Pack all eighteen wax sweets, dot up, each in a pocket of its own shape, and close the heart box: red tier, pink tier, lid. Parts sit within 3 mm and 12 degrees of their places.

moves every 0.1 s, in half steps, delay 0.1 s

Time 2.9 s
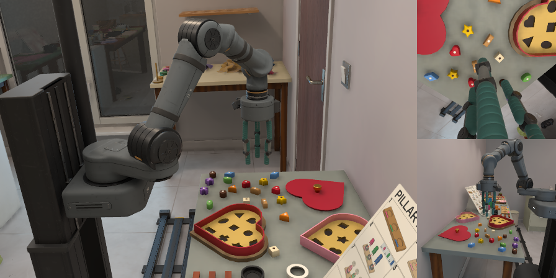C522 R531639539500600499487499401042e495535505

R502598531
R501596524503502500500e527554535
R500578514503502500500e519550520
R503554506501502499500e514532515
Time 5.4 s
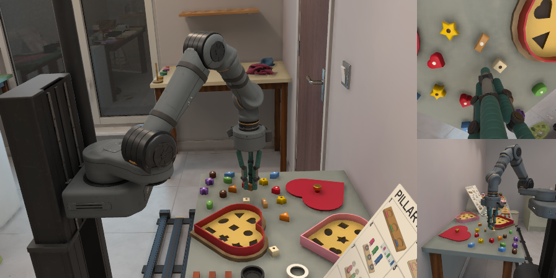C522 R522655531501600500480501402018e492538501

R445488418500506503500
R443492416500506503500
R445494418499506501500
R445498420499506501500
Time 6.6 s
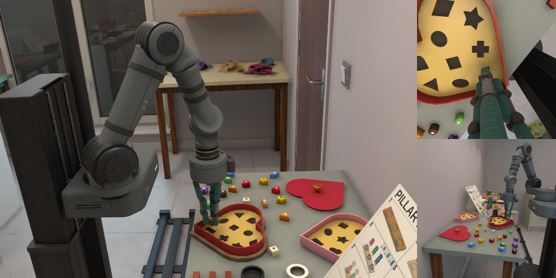C522 R493657489500600500469500405018e471530475

hold
R499510501
R497520503
R499524501
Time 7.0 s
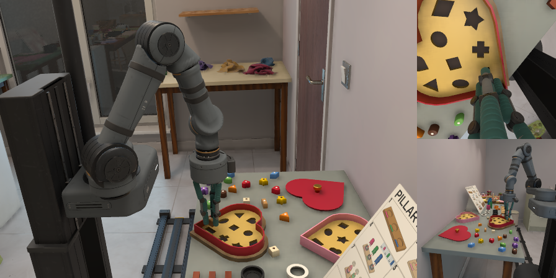C522 R493658489499600500469500405018e473532476

R500522500
R500520500
R500516500
R500510500
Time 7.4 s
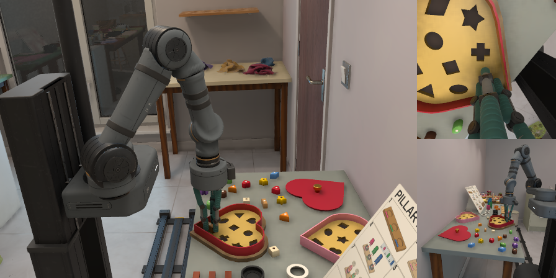C522 R492663489499600500469500405018e476534478

hold
hold
R500500500500500500510
R500500500500500500508
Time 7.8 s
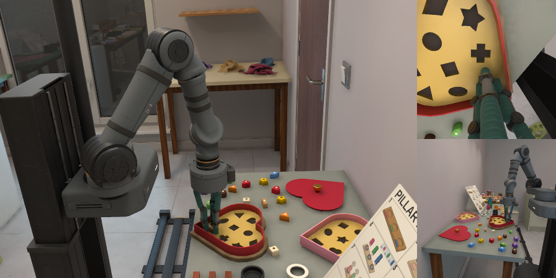C522 R493664489500600500469500405018e476535478

hold
hold
R500496500
R500476500
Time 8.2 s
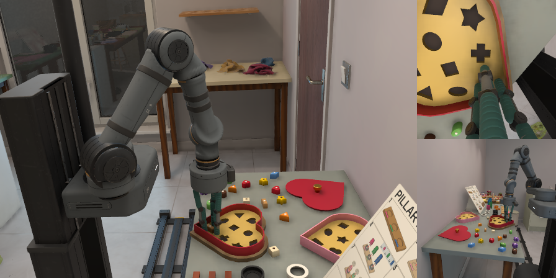C522 R493664489500600500469500405026e476535478

R501456504
R505448528
R508452558
R514470585499502501500
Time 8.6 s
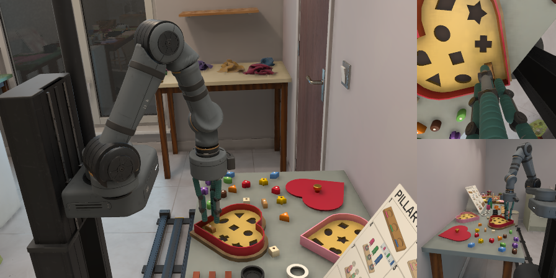C522 R494653495500600500469500405026e470529477

R518488601500502500506
R519502602500502500500
R518506601
R517510602500502500500
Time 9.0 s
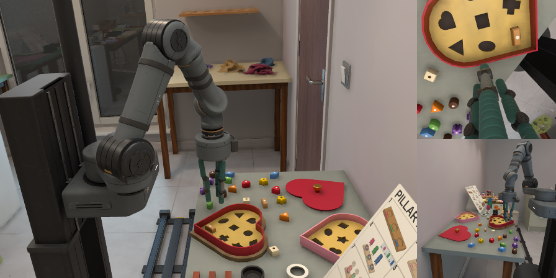C522 R498652517500600499467499406032e475532490

R517516602501504499500
R518524598
R517528588
R512532563
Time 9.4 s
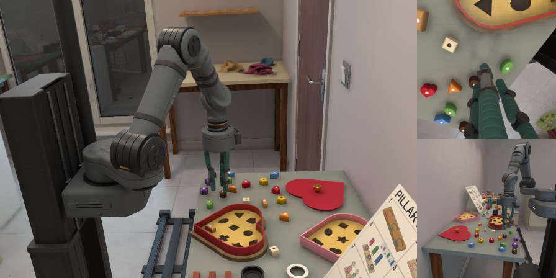C522 R501657538500600499465499406032e481539506

R507532540503502500500e510532529
R502520517
R500506503501500499500
hold
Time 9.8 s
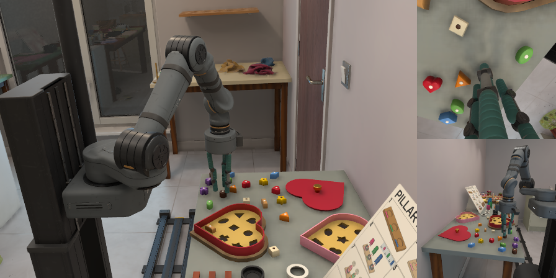C522 R502662544500600499465499406032e483544511

hold
R503514500
R503524500
R501522499
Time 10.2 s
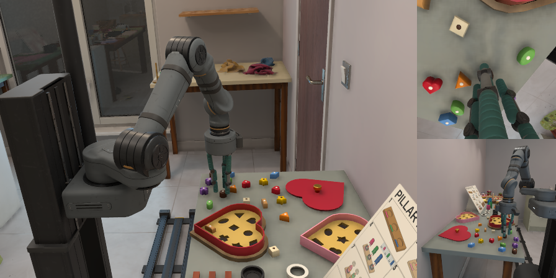C522 R503664543500600500465499406032e484545512

R501512499501500499489
R500506500
hold
hold
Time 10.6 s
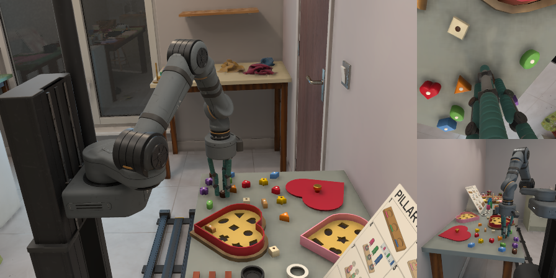C522 R503666543500600500465500406025e484546512

R500496500500502500500
R500478497
R502456490500502500496
R510448461500504500500
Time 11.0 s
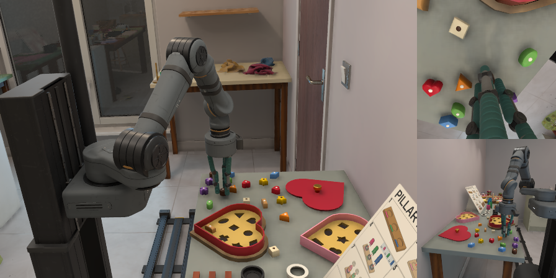C522 R503663543501600500464500407024e483545511

R519454427499508501500
R524468406499510501500
R526478399499512501500
R527486398499512501500
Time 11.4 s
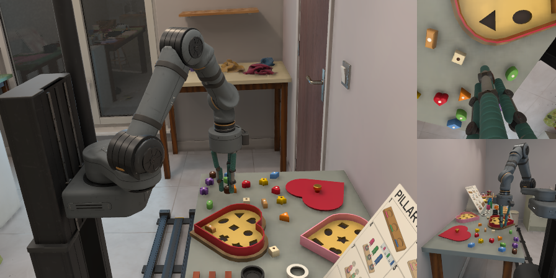C522 R508653524500600501457501410024e481536495

R529492396499512501500
R529496396499510499500
R527500398499510499500
R526506399497512500500
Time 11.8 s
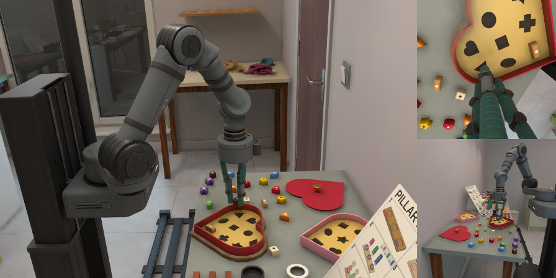C522 R514652501500600501450501413024e482533481

R524512406497510500500
R521518428499508499500
R514522454
R506514478
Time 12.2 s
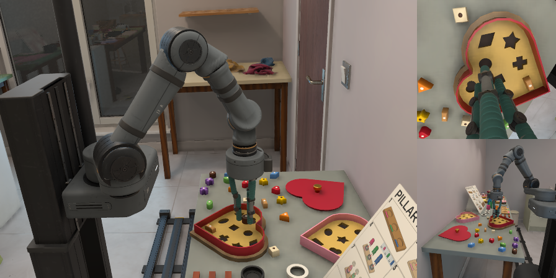C522 R518655486500600500445500417024e484534473

hold
hold
hold
R500512500
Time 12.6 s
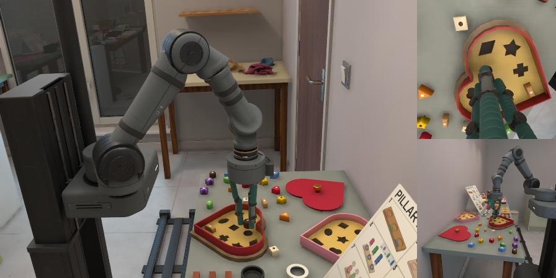C522 R518656484501600500445500417024e485535472

R500522500
R500524500
R500522500e506516500
R500520500
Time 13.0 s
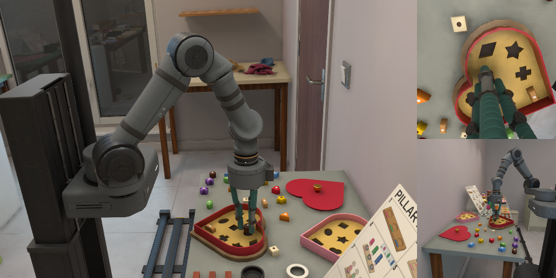C522 R518661484500600500445500417024e488539473

R500516500
R500510500
hold
hold
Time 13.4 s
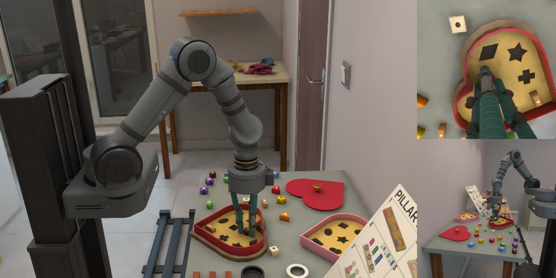C522 R518664484500600500445500417024e489540473

R500502500500500500510
R500502500500500500508
hold
hold
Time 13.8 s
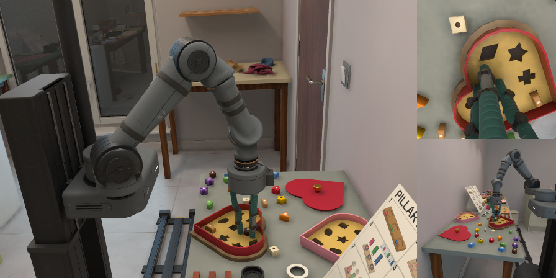C522 R518664484501600500445500417032e489540473

R499488501
R499468501
R503446503
R505426506
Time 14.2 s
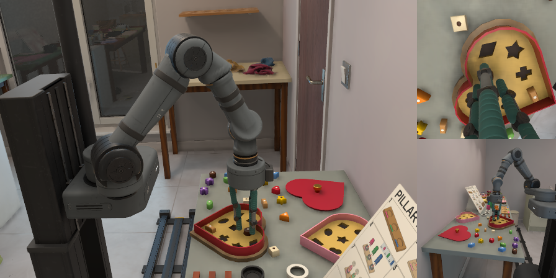C522 R518657485501600500445500417032e485536472

R519432526500502500500
R539460556500504500500
R554488575499504501500
R558502582500504503500
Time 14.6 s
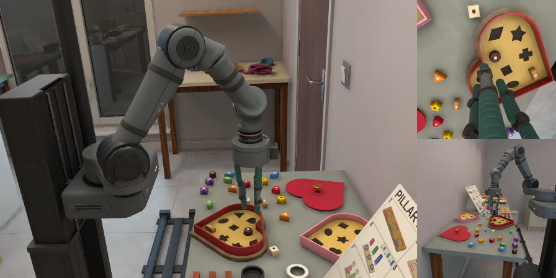C522 R526647495501600500443500418032e486534477

R557508581500506500500
R555512580
R555518582500504500500
R555524580500504500500
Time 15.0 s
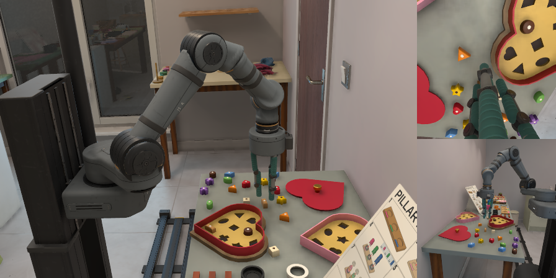C522 R538650513499600500440499420032e498541490

R554530575501504499500
R547538568501504499500
R538542555500504497500e534550542
R526540533
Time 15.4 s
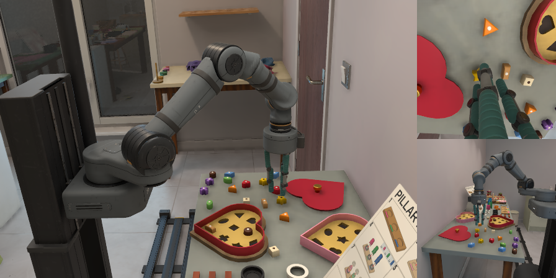C522 R548658528499600499437498422032e509551502

R512530513503502497500
R503514503
hold
R500500500
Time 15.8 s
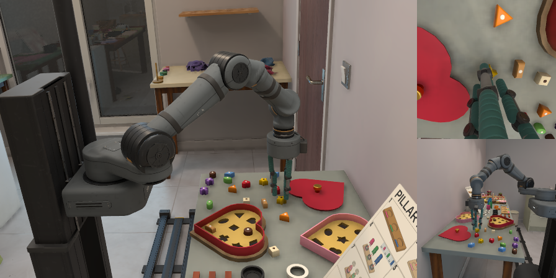C522 R550662530500600500437500423032e510554503

hold
R500508500
R500518500
R500522500
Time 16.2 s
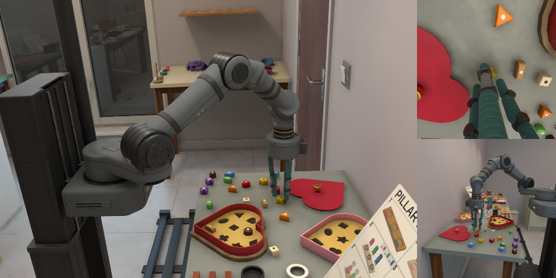C522 R550664530500600500437500423032e511556503

R500516500
R500510500499500499488
hold
R500500500500498500500
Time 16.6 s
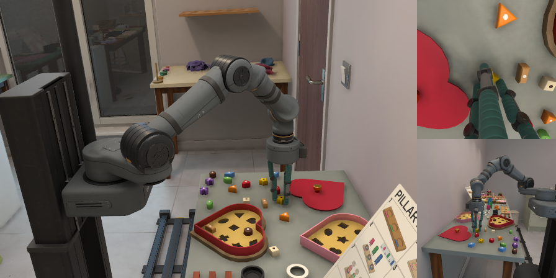C522 R550666530500600500437500423027e511557504

hold
R499488499
R496468496500498500500
R484458477500496500496
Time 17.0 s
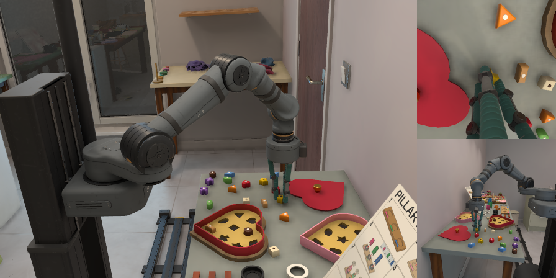C522 R550663529500600500438500422023e510555503

R465458448500494500500
R450464426500494500500
R443472419501492501500
R442480418500492503500
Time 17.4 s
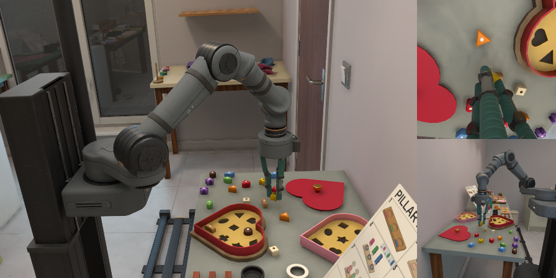C522 R540655515501600501442501419023e500544491

R443486416498492504500
R443490416499492501500
R442494415499492501500
R442496415499492501500
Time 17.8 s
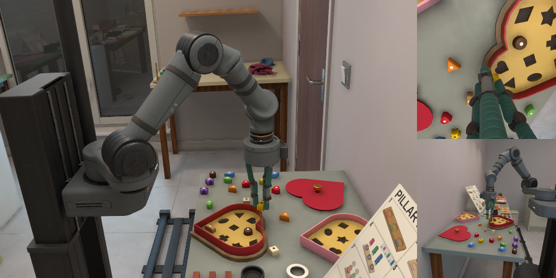C522 R527653497501600500447501415023e490537479

R443500416500492503500
R443504419500492503500e456488448
R443508419499492501500
R453512432499494501500
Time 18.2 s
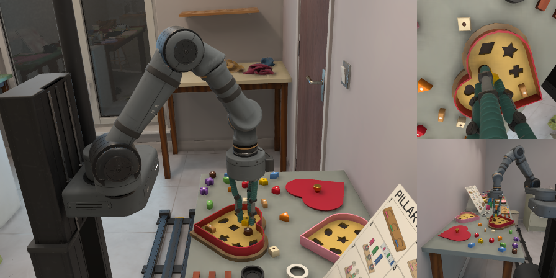C522 R514653479501600500453501412023e480533468

R468518451499496501500
R481518471499498501500
hold
R499502499
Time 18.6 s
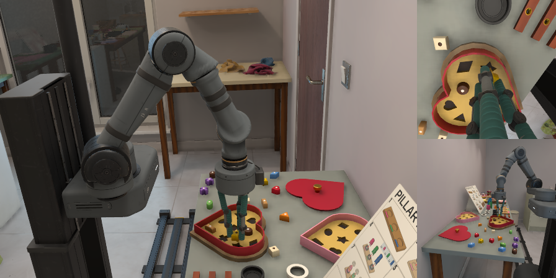C522 R509656471500600500454500411023e478533464

hold
hold
R500510500500502500500
R500520500
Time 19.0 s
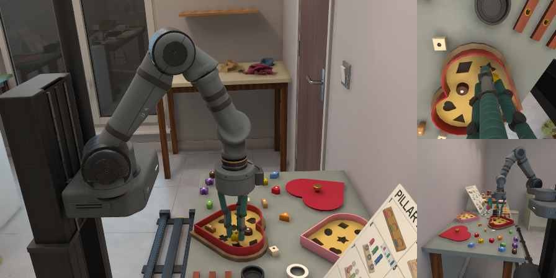C522 R509657471500600500454500411023e479534464

R500524500500502500500
R500524500
R500520500
R500516500
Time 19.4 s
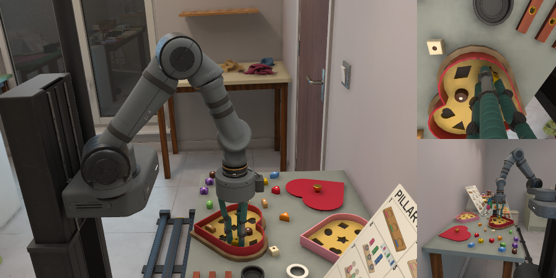C522 R509663471500600500453500412023e483537465

R500510500
R500504500
hold
hold
R500500500500500500510
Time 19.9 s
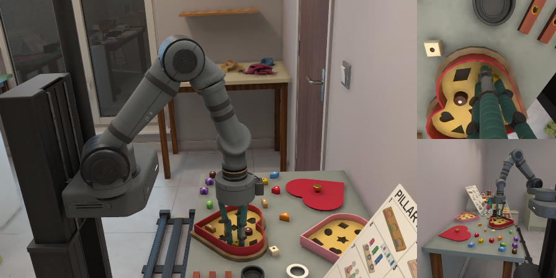C522 R509664471500600500453500412023e483538465

R500500500500500500508
hold
hold
R500490500
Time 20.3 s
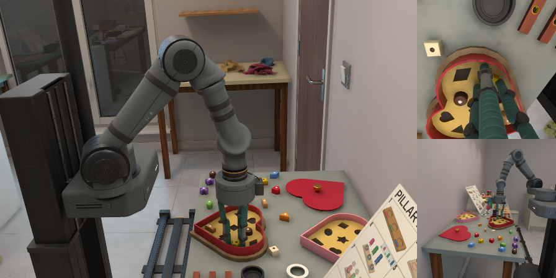C522 R509664471500600500453500412031e483538465

R500472500
R511456498500494500500
R531450493500484500500
R556462486500476500500
